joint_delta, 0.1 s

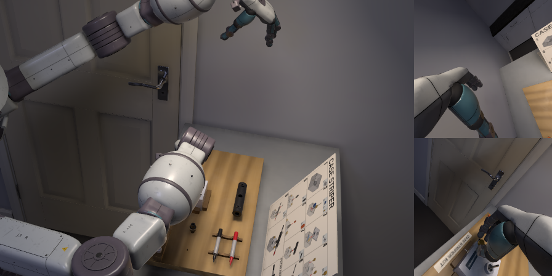R joints 134 37 -93 98 115 -56 -30, 733 24 98, 1 3 -100, 8 100 4, 18, tips 22 38 153, 34 76 155, 9 77 154. L joints 150 12 -67 37 53 -105 9, 939 194 478, -16 34 -93, -99 -4 15, 119, tips 21 14 152, 30 -130 154, 6 -130 154. Torso joints 293. Base. Camera 548 -1090 1157, 17 76 -63, 98 -17 6

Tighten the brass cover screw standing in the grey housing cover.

R458450550405600352242499t500500500i500500500m500500500 L497502500503500500501500t500500500 T502
